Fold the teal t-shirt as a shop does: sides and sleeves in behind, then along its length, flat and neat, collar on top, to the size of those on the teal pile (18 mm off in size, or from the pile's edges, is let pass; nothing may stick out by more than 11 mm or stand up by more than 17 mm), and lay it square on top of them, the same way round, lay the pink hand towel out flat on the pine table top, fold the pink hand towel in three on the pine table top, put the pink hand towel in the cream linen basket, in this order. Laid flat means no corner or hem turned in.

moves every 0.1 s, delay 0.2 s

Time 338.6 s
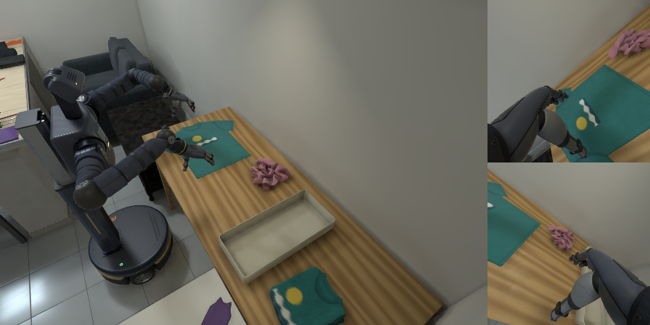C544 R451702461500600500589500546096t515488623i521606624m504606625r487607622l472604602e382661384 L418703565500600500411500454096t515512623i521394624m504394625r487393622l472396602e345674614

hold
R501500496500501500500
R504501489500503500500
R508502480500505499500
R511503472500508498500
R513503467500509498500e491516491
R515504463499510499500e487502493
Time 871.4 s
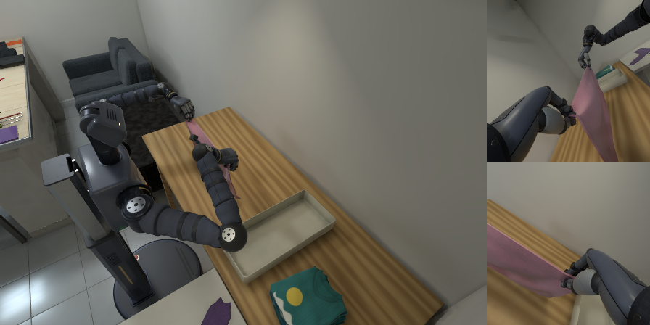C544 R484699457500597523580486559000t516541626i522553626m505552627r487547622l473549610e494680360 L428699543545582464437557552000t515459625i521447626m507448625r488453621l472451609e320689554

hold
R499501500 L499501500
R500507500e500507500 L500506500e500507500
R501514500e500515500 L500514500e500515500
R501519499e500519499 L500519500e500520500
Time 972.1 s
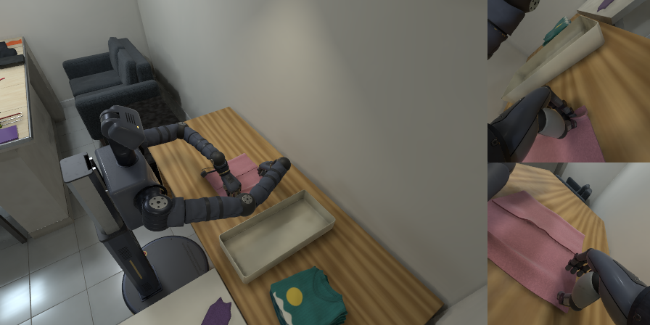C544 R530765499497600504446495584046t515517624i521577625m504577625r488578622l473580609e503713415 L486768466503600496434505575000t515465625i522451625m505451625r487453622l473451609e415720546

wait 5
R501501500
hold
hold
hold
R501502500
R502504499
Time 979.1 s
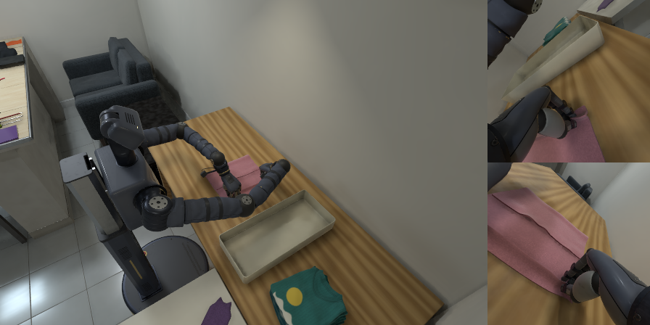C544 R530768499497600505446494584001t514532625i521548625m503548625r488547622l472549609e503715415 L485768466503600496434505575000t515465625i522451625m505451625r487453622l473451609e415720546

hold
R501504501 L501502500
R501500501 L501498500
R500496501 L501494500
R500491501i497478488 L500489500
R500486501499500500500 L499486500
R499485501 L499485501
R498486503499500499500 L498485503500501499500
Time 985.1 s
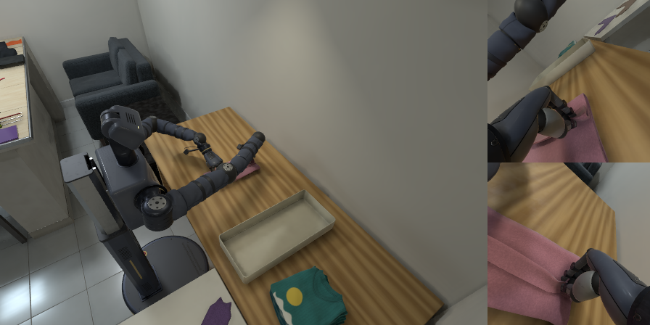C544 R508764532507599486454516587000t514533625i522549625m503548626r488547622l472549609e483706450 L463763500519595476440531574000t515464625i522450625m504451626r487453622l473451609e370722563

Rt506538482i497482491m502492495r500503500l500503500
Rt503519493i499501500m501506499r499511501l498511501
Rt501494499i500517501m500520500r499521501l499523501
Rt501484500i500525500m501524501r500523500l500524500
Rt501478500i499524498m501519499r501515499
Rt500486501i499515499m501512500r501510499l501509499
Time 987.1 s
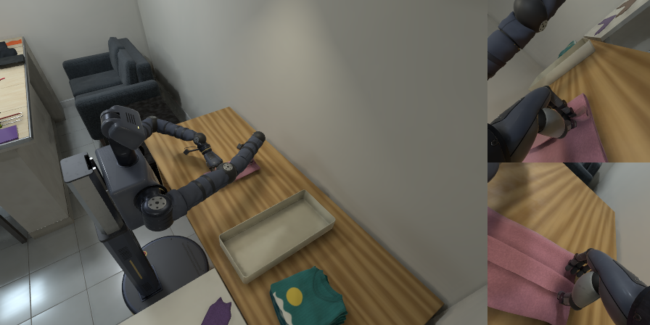C544 R508763532507599486454516587044t515517624i521576625m504577626r488577622l472578609e483705450 L463763500519595476440531574000t515464625i522450625m504451626r487453622l473451609e370722563

R500495500
R500493500
R500489500501500501500
R500484498502500501500
R500479496503500502500
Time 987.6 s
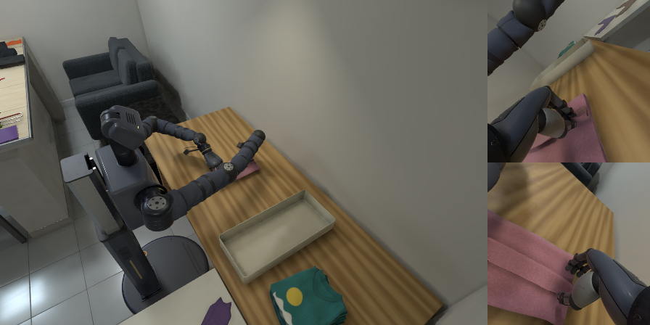C544 R508760532507599486454516587044t515517624i521576625m504577626r488577622l472578609e484704450 L463763500519595476440531574000t515464625i522450625m504451626r487453622l473451609e370722563

R500474494504500502500e517490481
R500476488506500503500
R501485479508501504500
R503492468509502505500
R505495458510503506500
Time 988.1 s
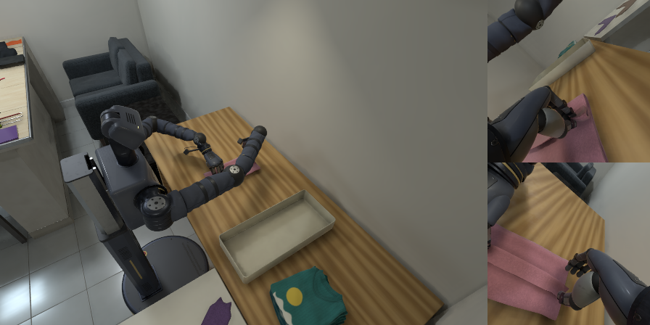C544 R508749530504600493453508588044t515517624i521576625m504577626r488577622l472578609e493701440 L463763500519595476440531574000t515464625i522450626m504451626r487453622l473451609e370722563

R505497454510503506500e522513434
R504499454510502505500
R503503456510502505500
R503507459509502505500
R502511463508501505500
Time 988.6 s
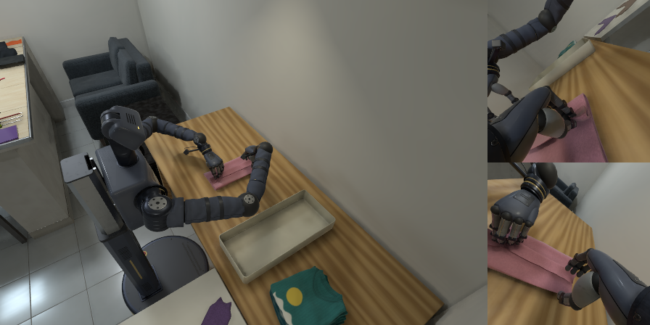C544 R510746508495599512458487590044t515517624i521576625m504577626r488577622l472578609e506708406 L463763500519595476440531574000t515464625i522450626m504451626r487453622l473451609e370722563

R501514467508501504500
R501514473506501503500
R500511479504501502500
R500507488503501502500
R500503495
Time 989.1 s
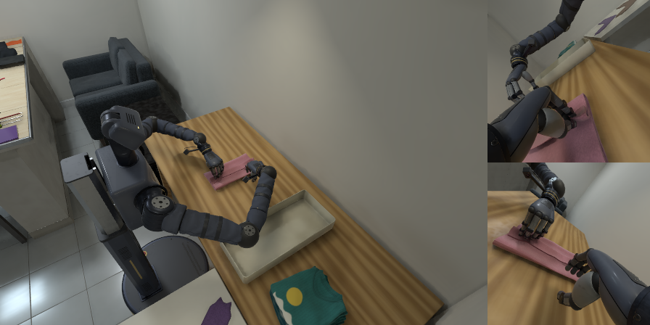C544 R511751489488595527462470588044t515517624i521576625m504577626r488577622l472578609e505718382 L463763500519595476440531574000t515464625i522450626m504451626r487453622l473451609e370722563

hold
hold
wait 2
Rt504502501i500504500
Rt529517498i501519499m500512502r500505501l500501500
R500500500t549538486i503540492m500534501r499517501l497510499
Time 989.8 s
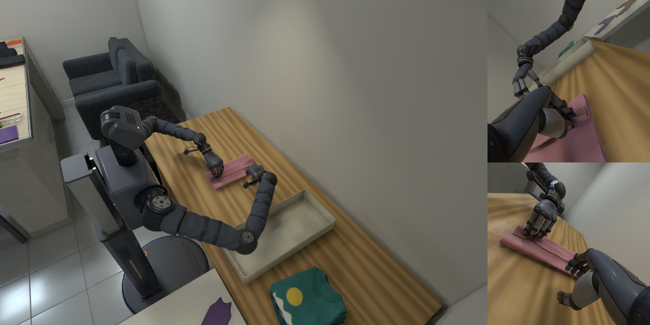C544 R511753486487595530464467587044t515517624i521576625m504577626r488577622l472578609e504719377 L463763500519595476440531574000t515464625i522450626m504451626r487453622l473451609e370722564

Rt547557468i505557476m500557491r496548491l494519495
Rt519565456i504546474m500555482r496553483l490533485
Rt492553461i503524482m500542475r497540481l491533480
Rt485530479i501508491
Rt490511493i501503496m501508492r499510491l498509491
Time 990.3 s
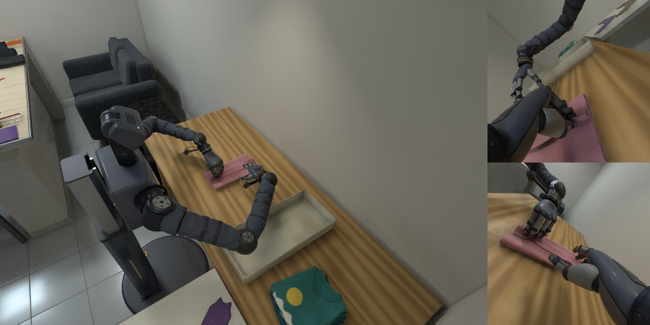C544 R511753486487595530464467587045t572574596i526635606m504633620r484621616l466599604e504719378 L463763500519595476440531574000t515464625i522450626m504451626r487453622l473451609e370722564

Rt494503500m501502497r499507493l499502497
R498502499t497501500i500501499r499506494l499502497
R494505499m500501499
R491510498r500501499
R488514497501500500500e497504493
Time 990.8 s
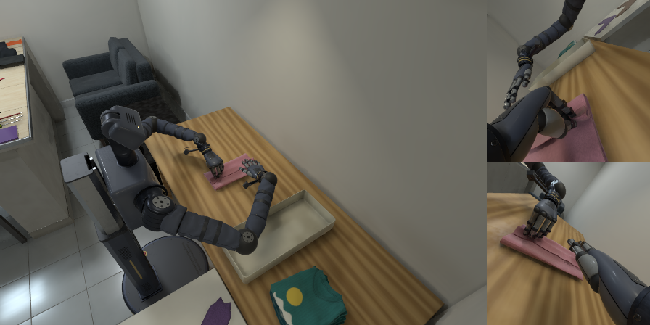C544 R511753486487595530463467587030t556603575i527643597m505653602r482644598l460621587e503720377 L463763500519595476440531574000t515464625i522450626m504451626r487453622l473451609e370722564

R485517497e497504493
R485521498
R487523499501500500500
R490524500
R492523501
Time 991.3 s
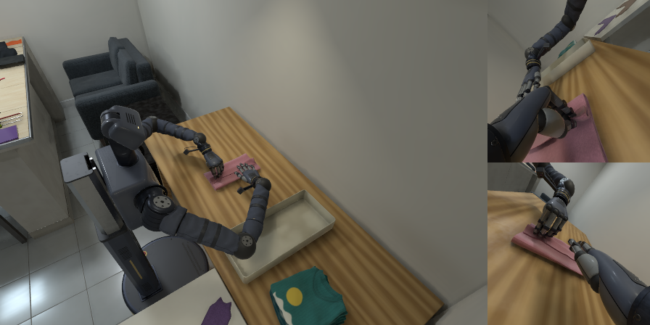C544 R504762485487594531463467587030t556604575i527643597m505654602r482645597l460622585e502723374 L463763500519595476440531574000t515464625i522450626m504451626r487453622l473451609e370722563

R494522501
R495520501
R497515502
R499509501
hold
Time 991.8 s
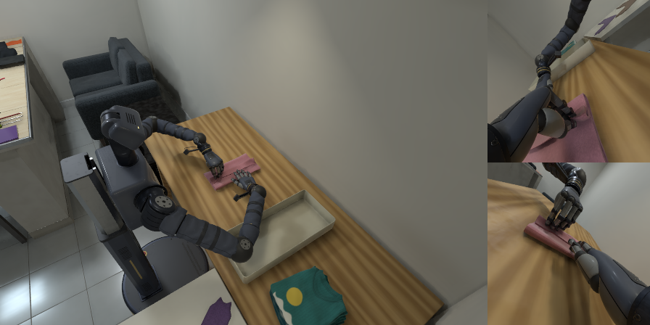C544 R500774485487594531463466587030t556604575i527643597m505654602r482645597l460622585e499729374 L463763500519595476440531574000t515464625i522450626m504451626r487453622l473451609e370722563

hold
R500500500
hold
R500502500
R500504500
R500506500
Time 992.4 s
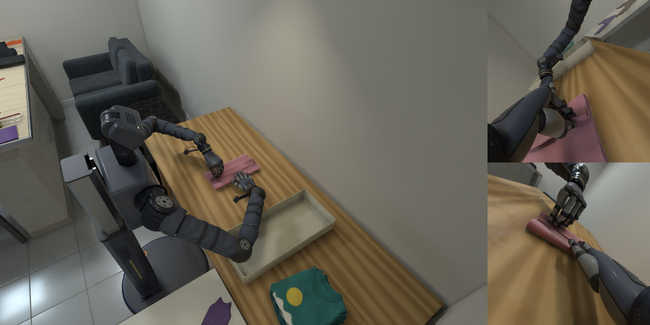C544 R499777486487594531463466587030t556604575i527643597m505654602r482645597l460622585e499730375 L463763500519595476440531574000t515464625i522450626m504451626r487453622l473451609e370722563

R500506500
R500506500
R500505500
R500503500
hold
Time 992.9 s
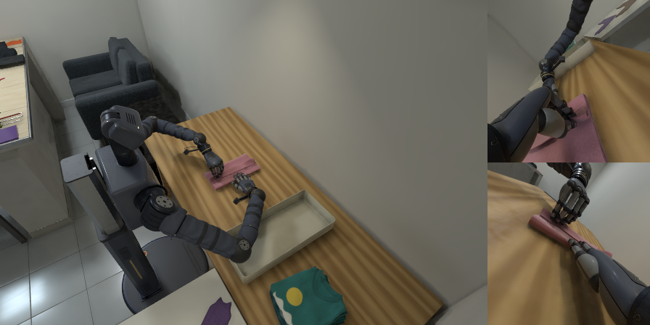C544 R499780486487594531463466587030t556604575i527643597m505654602r482645597l460622585e498732375 L463763500519595476440531574000t515464625i522450626m504451626r487453622l473451609e370722563

hold
R499501500
R499502500
Rm500499501
R500501500
R500502500
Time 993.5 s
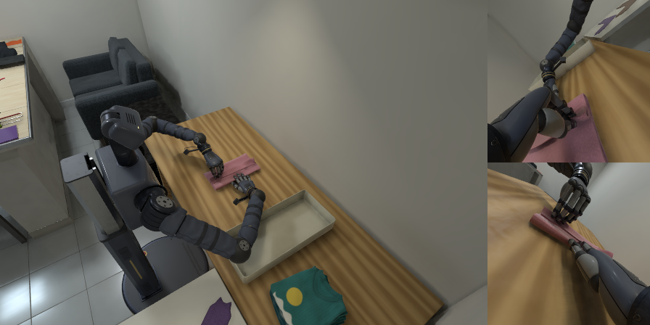C544 R499781486487594532464466587030t556604575i527643597m504654601r482645597l460622585e498732375 L463763500519595476440531574000t515464625i522450626m504451626r487453622l473451609e370722563

hold
hold
R500502500
Rm499498502
Rr500499501
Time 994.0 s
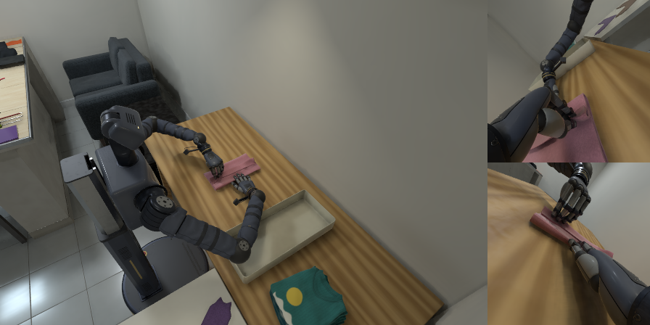C544 R499781486487594532464465586030t556604575i527644596m504654601r482645597l460622585e497733375 L463763500519595476440531574000t515464625i522450626m504451626r487453622l473451609e370722563

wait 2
Rm500497502 Lt505465483i497519491m500507495r500497501l498497501
Ri500499501m500497503 L501500500501500501500t502489495i499497499m499489500r499484502l496485503
L501500500503500502500t500519501i500471502m500473502r498469502l497468502
L501500500504500503500t500532500i500467500m500464500r500462499l502469500
Rr501499501 L500499499504500504500t500535500i499472499r501475498l503478498
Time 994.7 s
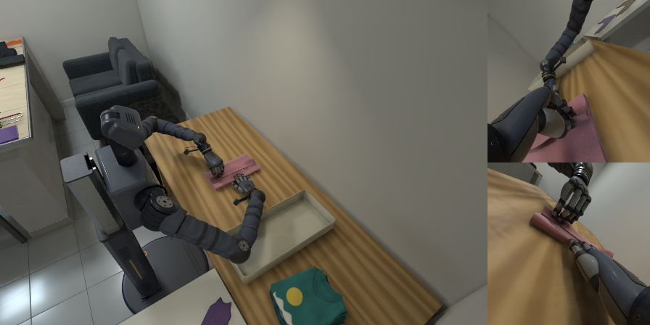C544 R499781486486594532464465586030t556604575i527643596m504654601r482645597l460622585e497733375 L464763500518596477440529574002t515463624i522447626m503445625r487443623l469442612e370722564

L500498499505500504500t500518499i499484498m500485498r502488498l502489497
Ri501499501 L501498499506500505500t500505499r501497499l501493498e513490501
Rm500498503 L501498498507500505500t500499500i500497500
L501497499507500505500
Rm500497504 L501496499507500506500l500498499
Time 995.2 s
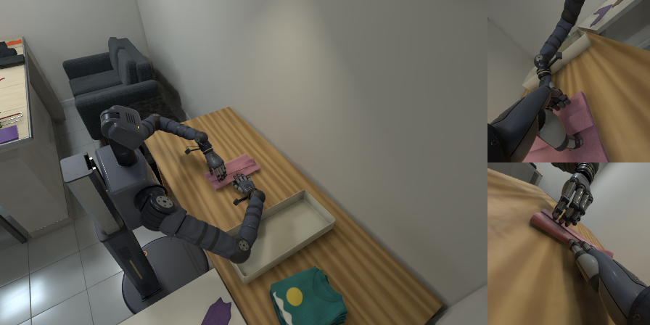C544 R499781486486594532464465586030t556604575i527643597m504653601r482645597l460622585e497733375 L463763500510599487438517577069t515495624i521412625m504412625r488412622l472413610e375719564

Rr500499502 L501496499507500506500
L501496499507500506500
L501495499507500506500
Ri500500502r500499501 L501494499507500505500
Rm500498502 L501494499507500505500
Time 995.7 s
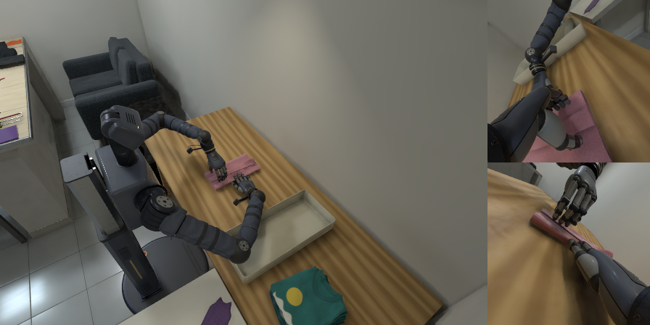C544 R499781486486594532464465586030t556604575i527643597m504653602r482645598l460622585e497733375 L464761500499600500437500578068t515494624i521412626m504411625r488412622l473413610e383714564

L501494499507500505500
L502494500506500505500
L504494501505500504500
L505495502505500504500
Rr500499500 L506495502506500505500
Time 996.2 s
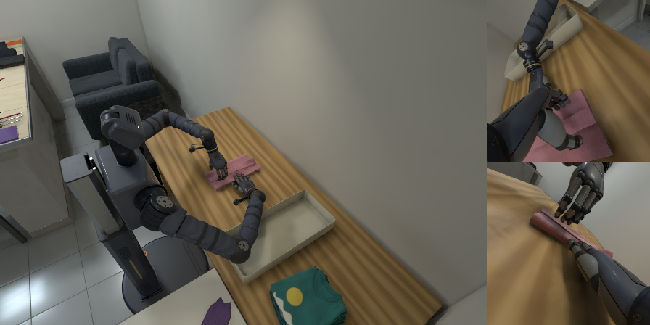C544 R499781486486594532464465586030t556604575i527643597m504653602r482645598l460622585e497733375 L464757500490599512438484577068t515494624i521412626m504411625r488412622l473413610e392709562

L507499501508500506500
L507504501508500506500
L505507501506500504500
L502508501503500502500
L500508500
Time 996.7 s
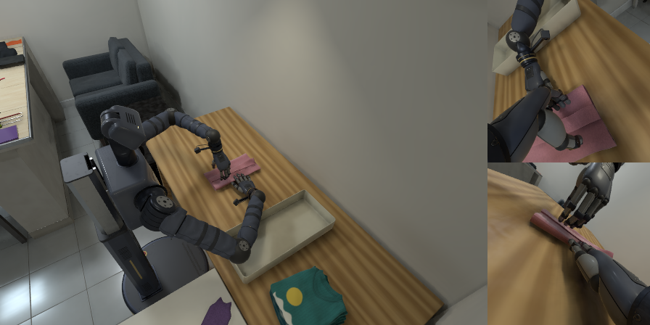C544 R499781486486594532464465586030t556604575i527643597m504653602r482645597l460622585e497733375 L467757501480595525440468574068t515494624i521412626m504411625r488412622l473413610e402706559

L500506500
hold
Rr500500502
hold
hold
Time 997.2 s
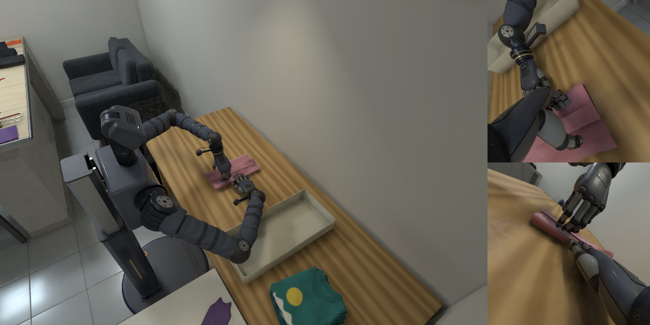C544 R499781486486594532464465586030t556604575i527643597m504653602r482645597l460622585e497733375 L467760501479594526441466573068t515494624i521412626m504411625r488412622l473413610e403707557

hold
R500502500 L499500502
Rr500500499 L499501503e499496501
R500502500 L499502504
Rr500499500 L499502505
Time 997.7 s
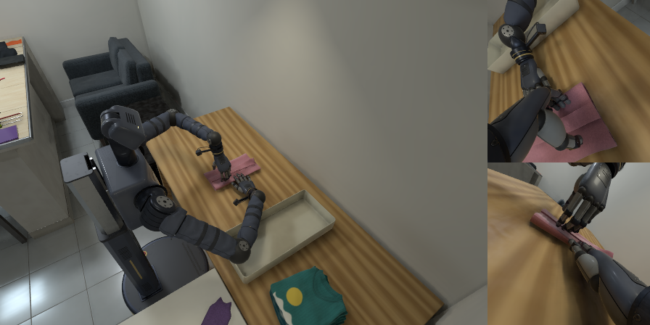C544 R499781486486594532464465586030t556604575i527643597m504653602r482645598l460622585e497733375 L467760502479594526441466573068t515494624i521412626m504411625r488412622l473413610e403707558

Ri500499500 L499504504
L499505503
L498504504
Ri500500501r500499502 L497503504
Rm500497503 L496502505m500501500
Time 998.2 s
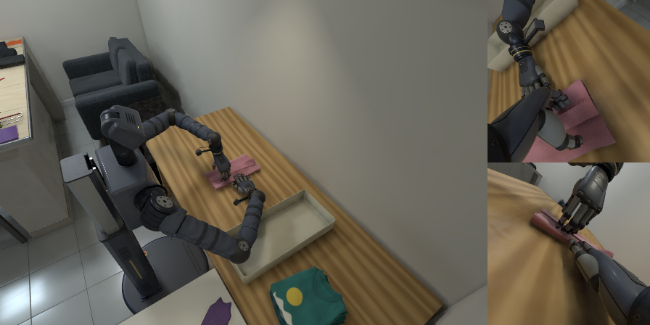C544 R499782486486594532464465586030t556604575i527643596m504653602r482645597l460622585e497733375 L466762504479594526441466573068t515494624i521412626m504411625r488412622l473413610e402706559

L496501507
L496500507
L495500506
Ri500499501r501499501 L496500505
L497500505i501501499
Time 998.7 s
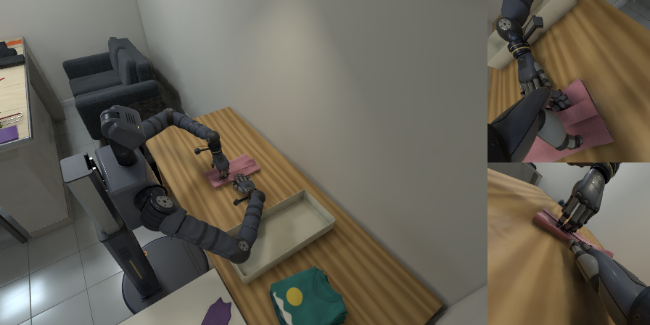C544 R499781486486594532464465586030t556604575i527644596m504653602r482645598l460622585e497733375 L464762507479594526441467573068t515494624i521412626m504411625r488412622l473413610e398707560

Ri500498501 L497500504
L498500503
Lm501501501
hold
hold
